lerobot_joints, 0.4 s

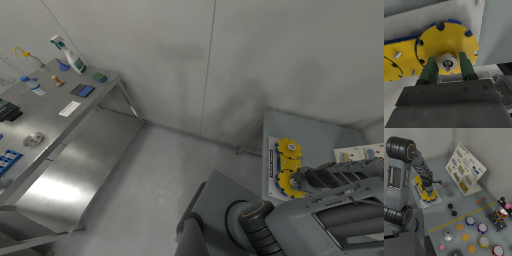R joints 29 25 131 1 24 45, 350 -162 936, 0 1 -100, -97 -26 0, 47. Torso joints 588. Base. Camera -3 204 1600, 43 28 -86, 55 -84 0
{"j1.pos": 29.4, "j2.pos": 25.4, "j3.pos": 131.2, "j4.pos": 0.8, "j5.pos": 23.7, "j6.pos": 45.0, "grip.pos": 50, "t1.pos": 587.5, "forward.pos": 0.0, "left.pos": 0.0, "turn_left.pos": 0.0}

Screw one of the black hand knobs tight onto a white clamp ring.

{"j1.pos": 30.0, "j2.pos": 21.9, "j3.pos": 131.5, "j4.pos": 0.6, "j5.pos": 26.9, "j6.pos": 43.7, "grip.pos": 50, "t1.pos": 587.6, "forward.pos": 0.0, "left.pos": 0.0, "turn_left.pos": 0.0}
